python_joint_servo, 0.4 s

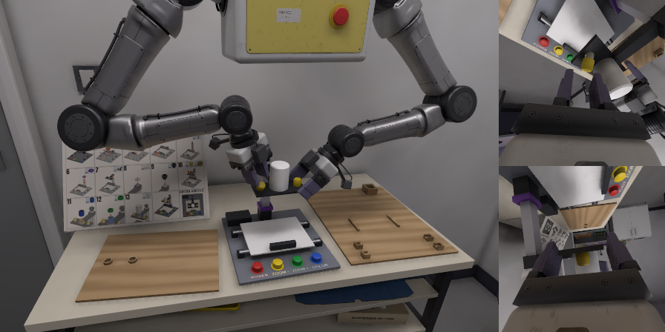R joints -13 45 -87 126 -13 -35 2, -24 -39 193, 3 71 -71, -100 2 -1, 76. L joints -3 42 -108 141 -22 -82 -48, -46 89 247, 5 -32 -94, 51 -80 30, 29. Torso joints 580. Base. Camera -713 288 584, 88 -24 -41, -25 -97 1
right.servo_j([-0.234, 0.787, -1.513, 2.199, -0.230, -0.619, 0.030])
right.gripper.move(0.076)
left.servo_j([-0.048, 0.734, -1.888, 2.457, -0.376, -1.438, -0.831])
left.gripper.move(0.029)
torso.move(0.580)
base.move(0.000, 0.000, 0.000)

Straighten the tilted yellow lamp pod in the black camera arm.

left.servo_j([0.030, 0.725, -1.917, 2.463, -0.282, -1.409, -0.970])
